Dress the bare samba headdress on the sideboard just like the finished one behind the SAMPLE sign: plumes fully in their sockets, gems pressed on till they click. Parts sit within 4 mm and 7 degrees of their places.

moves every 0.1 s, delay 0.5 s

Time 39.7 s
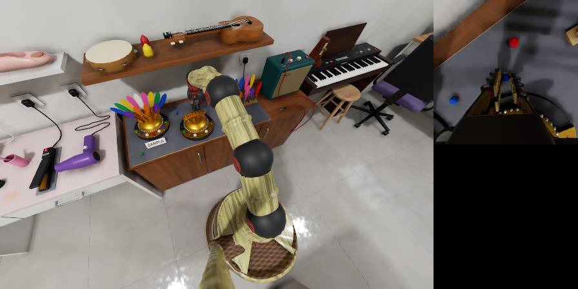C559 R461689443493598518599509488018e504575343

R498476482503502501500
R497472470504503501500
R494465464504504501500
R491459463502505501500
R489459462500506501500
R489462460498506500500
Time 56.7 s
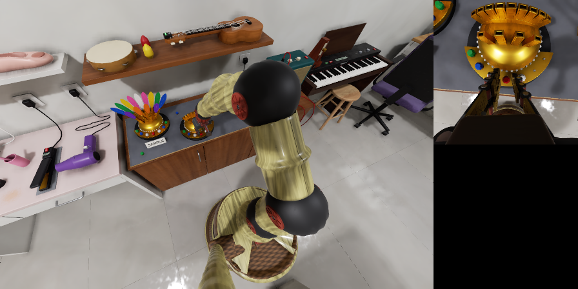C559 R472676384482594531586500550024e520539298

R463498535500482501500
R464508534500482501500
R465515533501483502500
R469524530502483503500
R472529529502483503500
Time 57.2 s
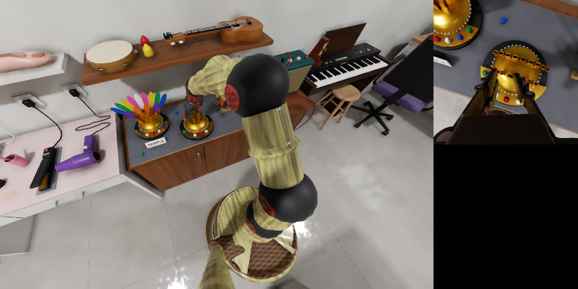C559 R458661399478595524570499571034e517539303

R476532529502482502500
R478531529502482502500
R481523527501484502500
R483515524500487501500
R488508519501491501500
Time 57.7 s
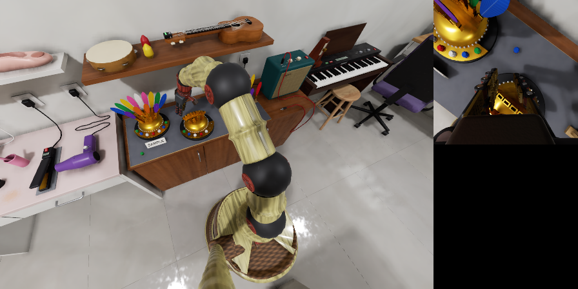C559 R438671418469594514540500591034e505558327

R492505512501494500500
R497501505
R500499501
hold
R501498500500500501500
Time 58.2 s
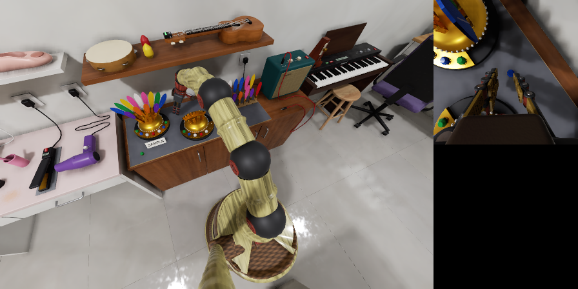C559 R428682430466594505516500599034e499575340

hold
hold
R501503499
R501507499500501500500
R501510500
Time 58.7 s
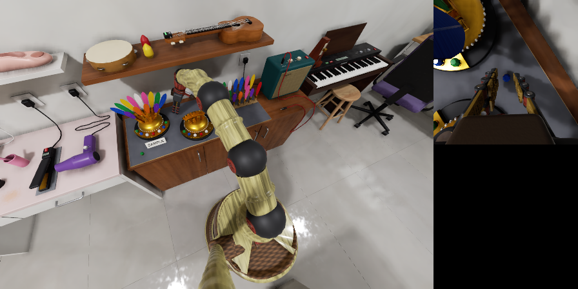C559 R426683433466594505512500599034e497580343

R500508500
R501505499
hold
hold
R501498499500500500466
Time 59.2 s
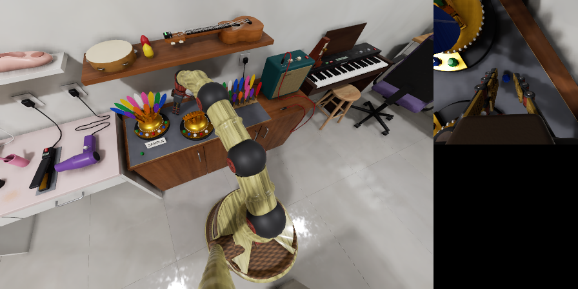C559 R426686433466594504513500599034e497582344

hold
hold
hold
hold
hold
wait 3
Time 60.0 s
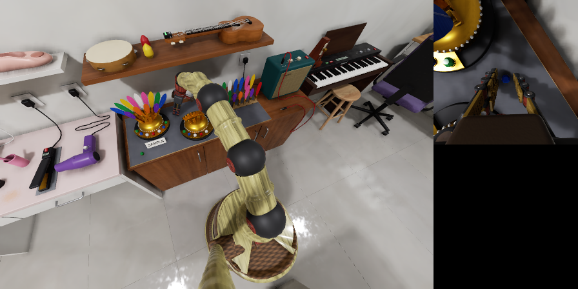C559 R426688433466594504513500599032e496583344

hold
hold
hold
R503492499
R507486500
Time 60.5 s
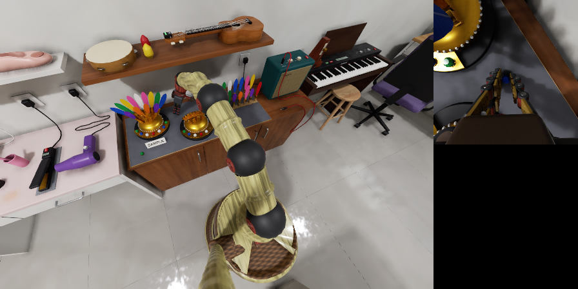C559 R426688433466594504513500599018e496583344

R519484501501502501500
R533488501501503501500
R546488502501504501500
R552488503500504500500
R555488503500505499500
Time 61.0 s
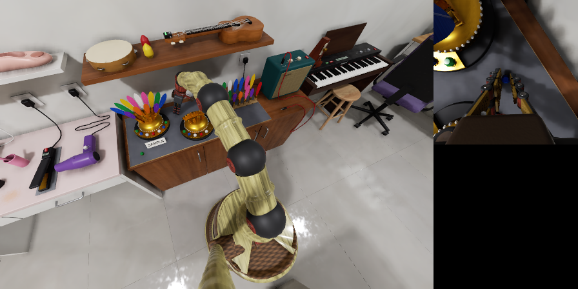C559 R426687433466594504513500599018e497583344

R555489501500505499500
R556490498500505499500
R556491495500505499500
R555493490499505499500
R553495484499506499500
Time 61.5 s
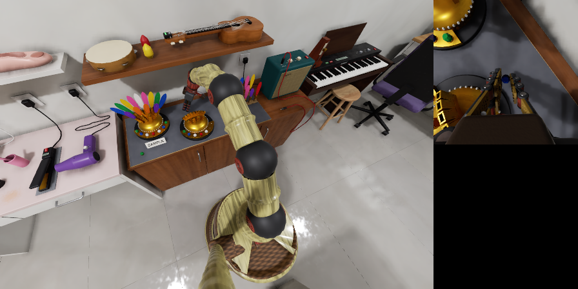C559 R447681435465593508519499598018e507573341

R546495476499506499500
R536495467499505499500
R523494457499505499500
R511494450499506499500
R501494448499506499500
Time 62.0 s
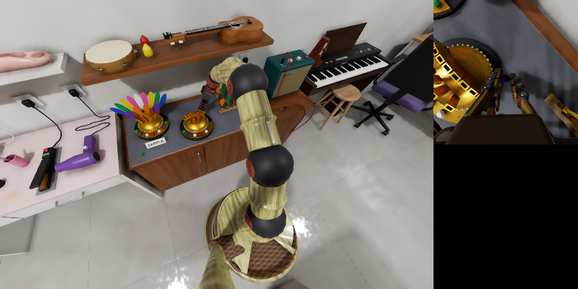C559 R476677433466593512528498596018e521562336

R495496450498504499500
R493502460498503500500
R493509472499502500500
R496514484
R498513494
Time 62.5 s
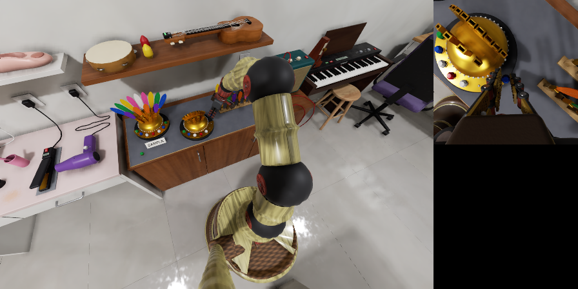C559 R490675412468594515539498592018e529550321

R500507499499500501500
R501502499
hold
hold
hold
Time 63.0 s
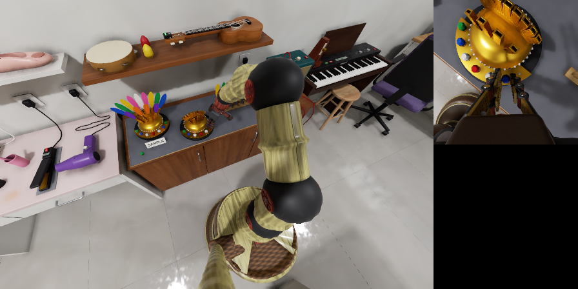C559 R487679397469594515543499590018e528544311

R500500499
R500501499
R500503499501500500500
R501503500
R501503499
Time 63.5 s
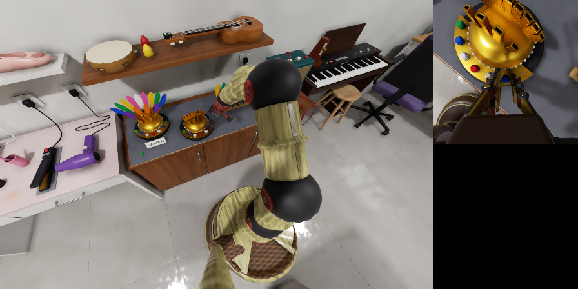C559 R487681397469594515543500590018e528545312

R501503499
R501504499
R501506499
R501508499
R501510499
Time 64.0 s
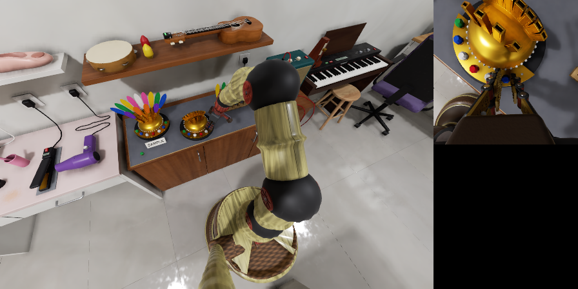C559 R487683397469594516543499590018e528546312

R501512499
R501513499
R501499500500500500500
hold
hold
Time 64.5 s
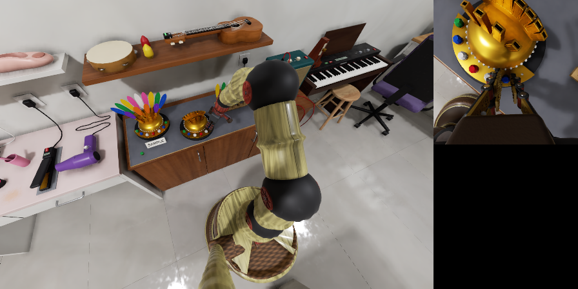C559 R486683398468594516543499590018e527547314

hold
hold
hold
R501499500500501500510
R501499499500501500507
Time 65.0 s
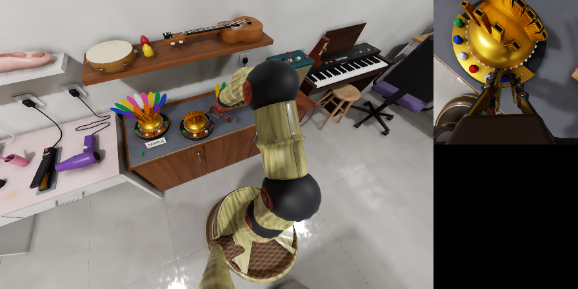C559 R487683397468594515543500590018e528547313

hold
hold
hold
hold
hold
hold
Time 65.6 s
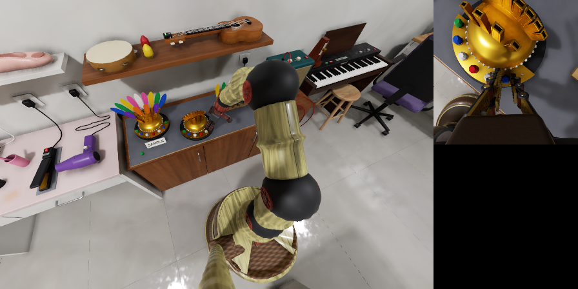C559 R487683397468594515544500590018e528547313

R501492499500500500509
R500484499
R495477497501499499500
R488475492500498498500
R475477484499498497500
R464481479499497496500
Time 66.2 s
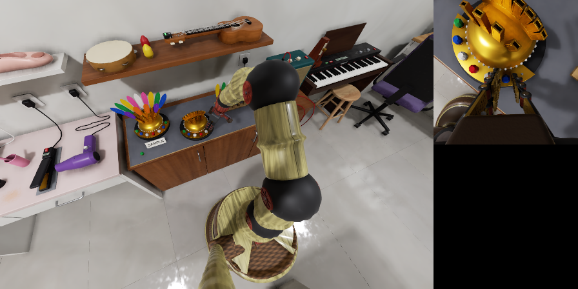C559 R487683397468594515544500590025e528546313

R457487475499496495500
R454492476499495495500
R453497476499495496500
R452498478499496496500
R452499479498496496500
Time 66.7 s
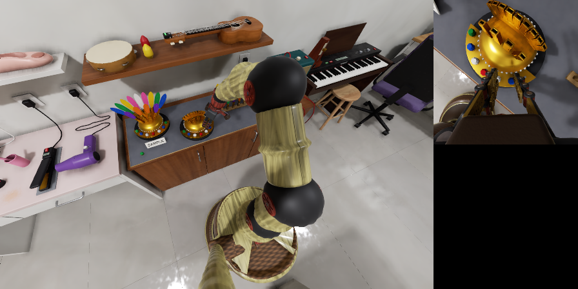C559 R481673393471594515542499591034e526541306

R452501479498495496500
R452502479498495496500
R453502478498496496500
R452503478499496497500
R452503479499495497500
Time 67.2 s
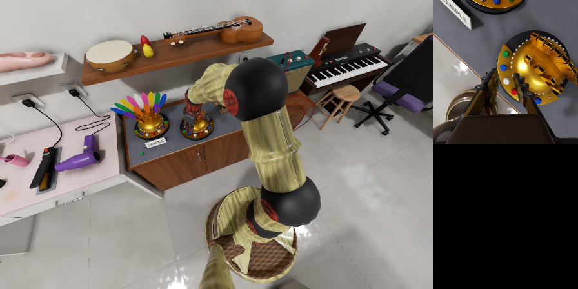C559 R456670381479597512535496594034e515540302

R452504479498495497500
R452504479498495497500
R453505479498496496500
R453505479498496496500
R453506479498495497500
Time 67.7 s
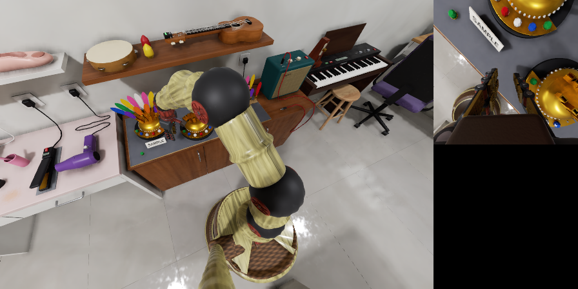C559 R430672369487599508527496596034e500544302

R454507479498495497500
R460511482498496498500
R469514486498497498500
R482515492
R493512496
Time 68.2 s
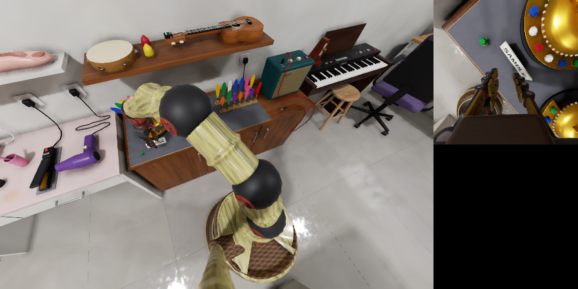C559 R402675357496600503518497598034e479556303

R499506499
hold
hold
hold
R500503500
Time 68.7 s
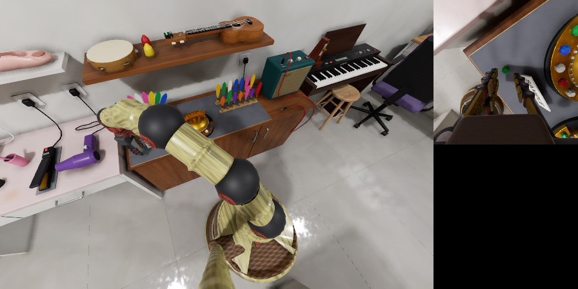C559 R386682350501600500512500599034e468567303

R500508501
R500511501
R501509500
R501504499
hold
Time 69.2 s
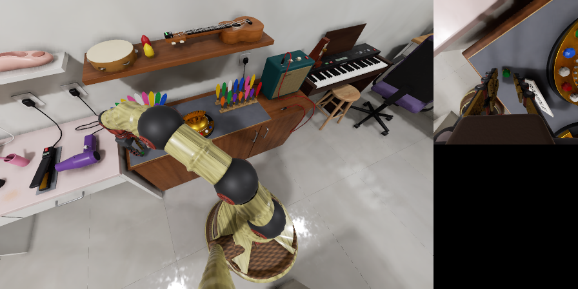C559 R385685350500600500512500599034e467568304

hold
R502498499500500500466
hold
hold
R501498500
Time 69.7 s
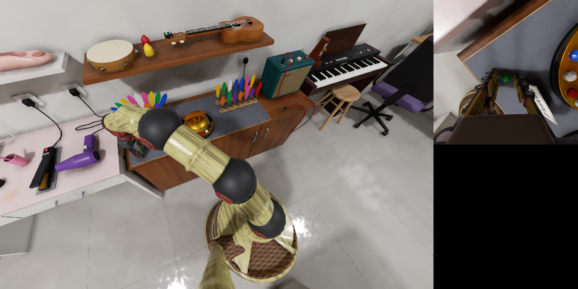C559 R385689350500600500512500599034e466570304

hold
hold
hold
hold
hold
hold
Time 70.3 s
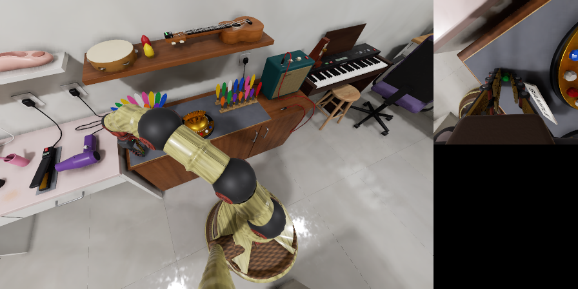C559 R385689350500600500512500599018e466570304

hold
hold
R501490499
R504482500
R513477505
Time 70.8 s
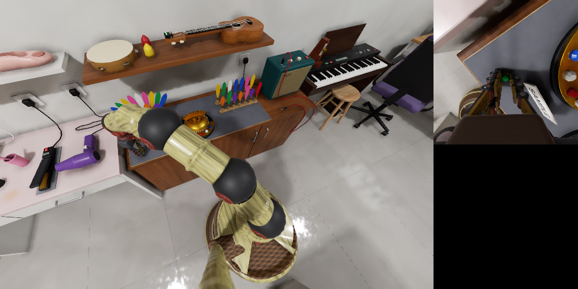C559 R385689350500600500512500599017e466570304

R525478510500499500500
R538481516500498500500
R547484519500497500500
R551487521500497500500
R551488521500498499500
R552490521500498499500
